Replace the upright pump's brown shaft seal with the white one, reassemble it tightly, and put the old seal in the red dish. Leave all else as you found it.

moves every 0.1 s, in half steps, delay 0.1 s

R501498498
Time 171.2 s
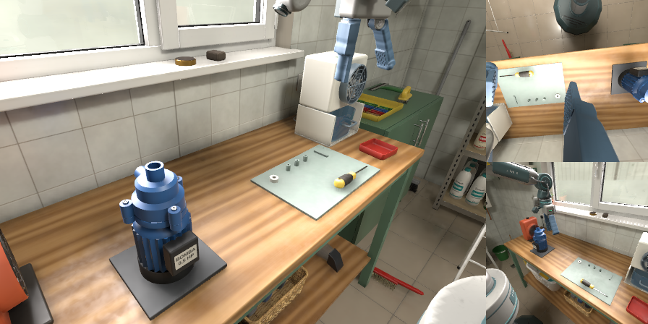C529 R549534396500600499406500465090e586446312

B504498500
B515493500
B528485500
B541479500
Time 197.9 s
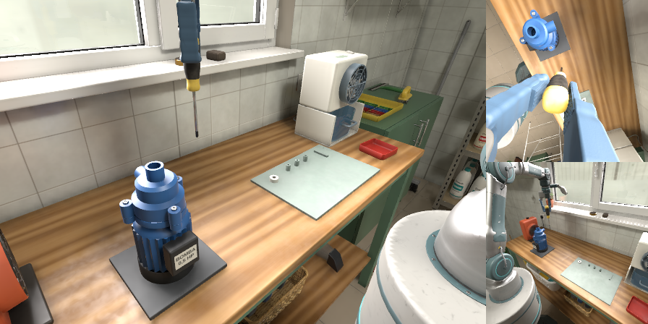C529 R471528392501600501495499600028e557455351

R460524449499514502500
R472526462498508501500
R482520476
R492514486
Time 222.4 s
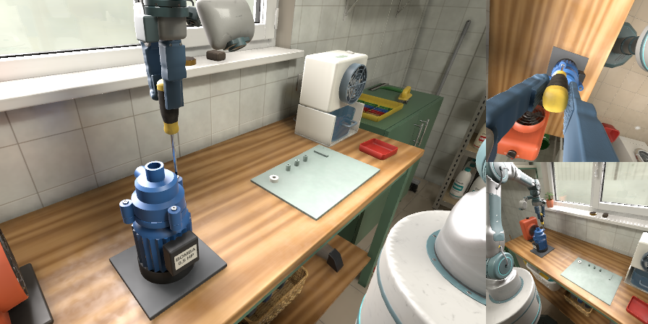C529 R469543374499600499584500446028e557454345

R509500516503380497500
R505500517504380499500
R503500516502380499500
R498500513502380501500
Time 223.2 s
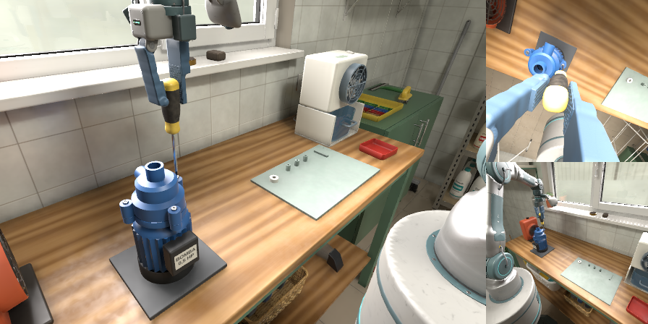C529 R469543379501600500560500580028e556455346

hold
R503494497501508502500
R505486494501524502500
R507486489501562502500
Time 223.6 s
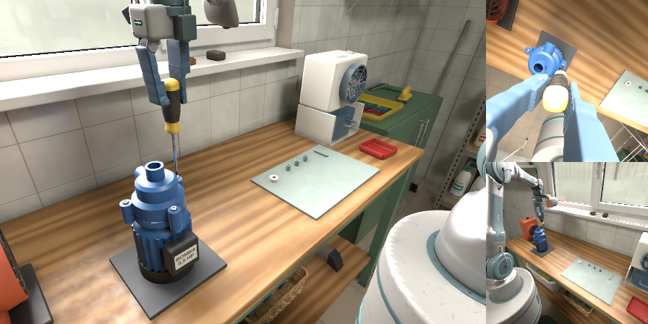C529 R469543379500600500560500580028e556455346

R511490482501600502500
R508496479498620501500
R503496480498622501500
R495496483498622501500
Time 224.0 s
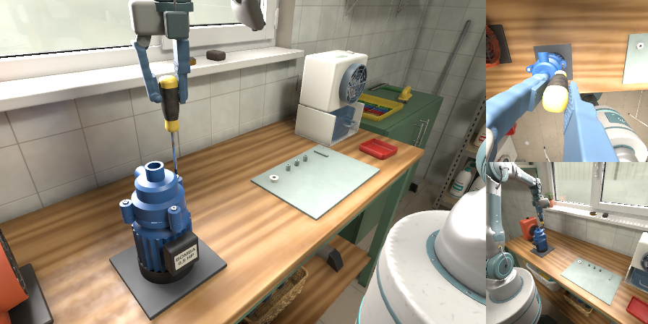C529 R470541376500600501596500529028e558453345

R493496483498622501500
R490496486498622501500
R489498491498622501500
R486498494499624502500
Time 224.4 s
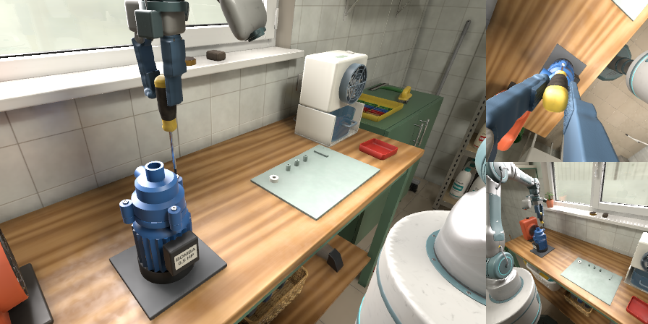C529 R468541373501600500583500444028e557454344

R484496496499624502500
R485496500499624502500
R487498506499622502500
R488498510501622502500
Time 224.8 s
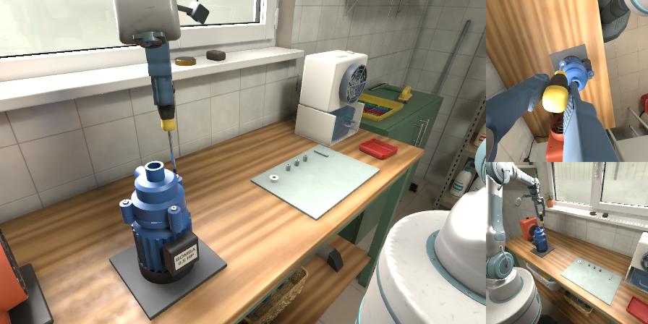C529 R465541373501600500508500400028e553456345

R491496511501624502500
R496496514501624502500
R498496515501622502500
R503496516501622502500
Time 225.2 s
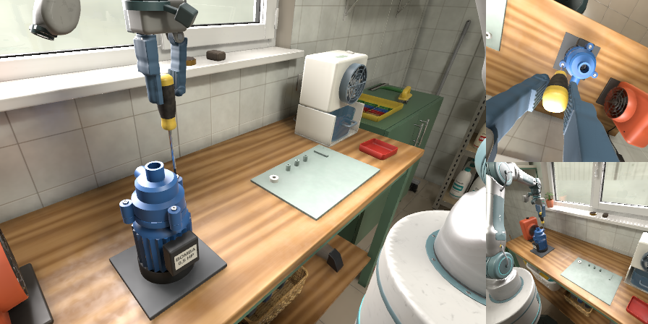C529 R462541375501600499427500432028e551457346

R505496517501624502500
R511496516501624502500
R514496513502620501500
R514498506502612501500
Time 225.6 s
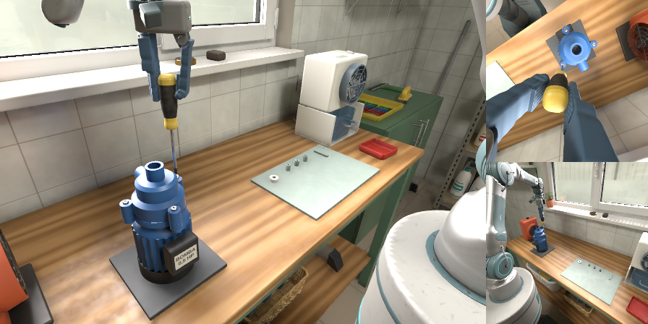C529 R463541379500600499403500525028e552457348

R511500501502596501500
R508500500500558500500
hold
R504496499499502498500
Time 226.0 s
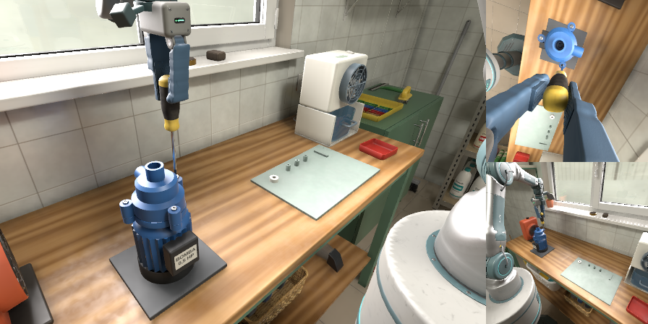C529 R464542380499600500431499572028e553457348

hold
R503496497500502500500
hold
hold
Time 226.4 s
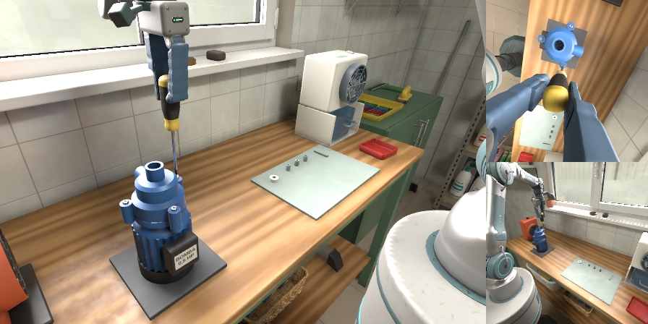C529 R464542380500600500432500573028e552457348

R504504501
R502508501500498500500
R502506499500484500500
R497500497500464500500
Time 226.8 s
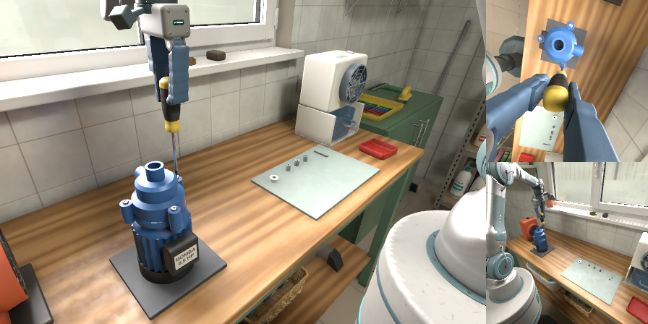C529 R464543380500600500432500573028e552457348

R493500492501428502500
R490500486500398500500
R491500482501382502500
R494500481501380502500
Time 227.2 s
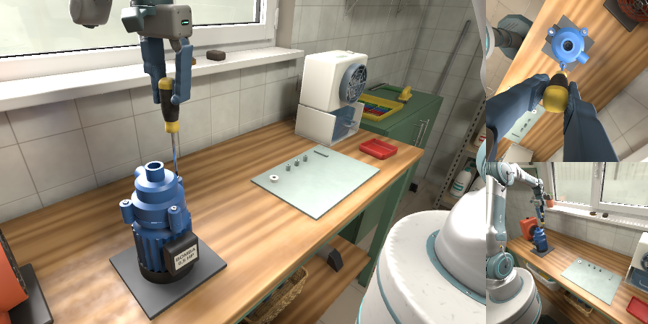C529 R462543379501600500403501524028e550458347

R501500481499380502500
R505500482498380501500
R508500483498380501500
R511500482498380501500
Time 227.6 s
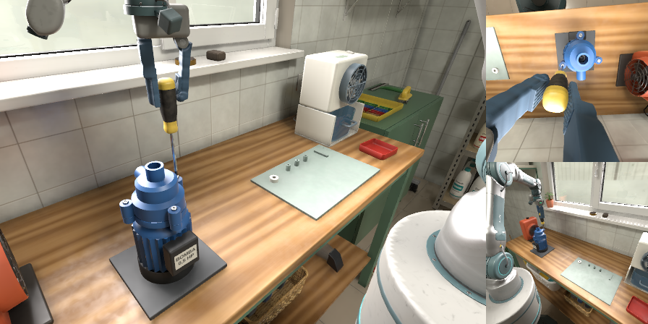C529 R462543376501600501413501451028e551457346

R514500485498380501500
R517500489500380500500
R519500492499380498500
R520500496499380498500
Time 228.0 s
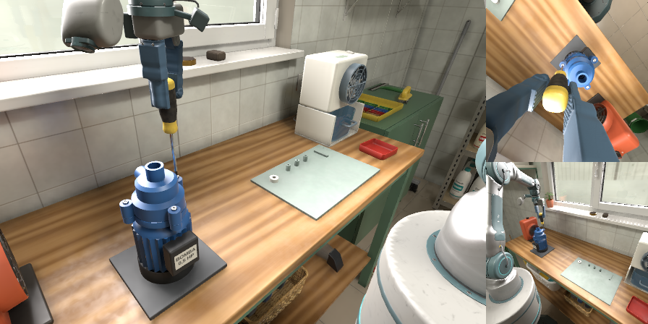C529 R465543373499600501492501400028e554455344

R521500500499380498500
R521500502501380498500
R519500507501380498500
R515500510501380498500
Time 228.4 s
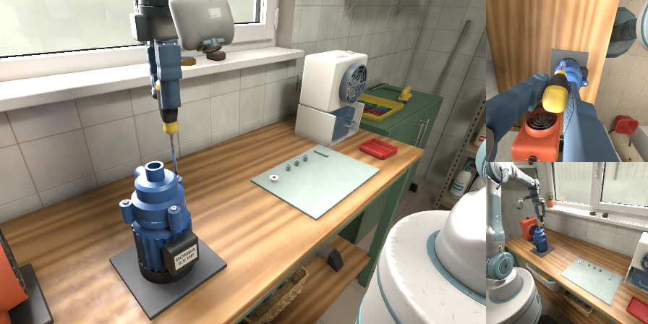C529 R468543373499600500571500429028e557454344

R513500515501380498500
R511500516504380499500
R507500517504380499500
R503500516504380501500
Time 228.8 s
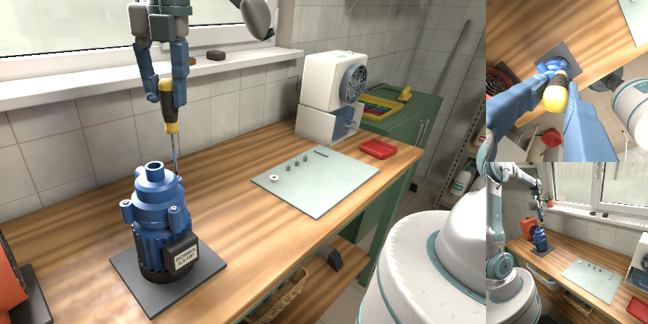C529 R470543376500600498600500498028e557454345

R498500515504382501500
R497500509504390501500
R497500505504428501500
R500500500502470501500
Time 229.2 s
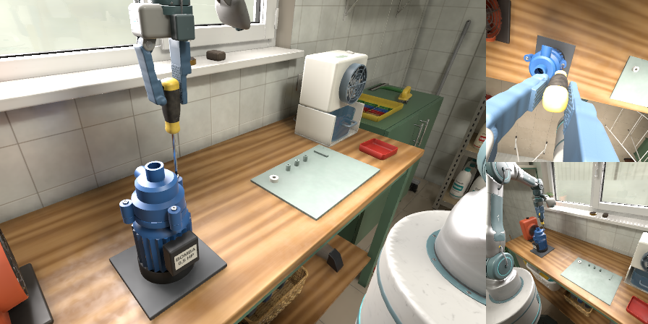C529 R470543379501600499563500578028e556455347

hold
hold
R501492498501510502500
R503486495501526502500
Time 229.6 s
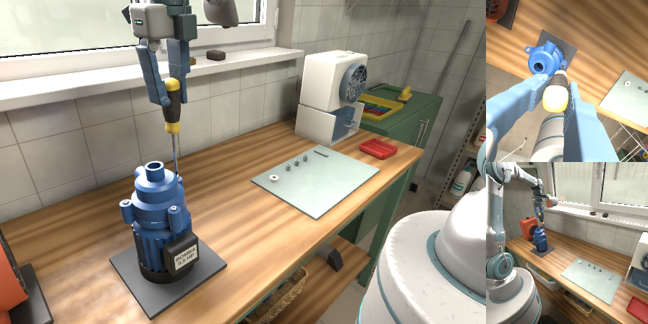C529 R469543379501600500558500581028e556455347

R507486488501564502500
R511490482501600502500
R508496479501618502500
R503498480498622501500
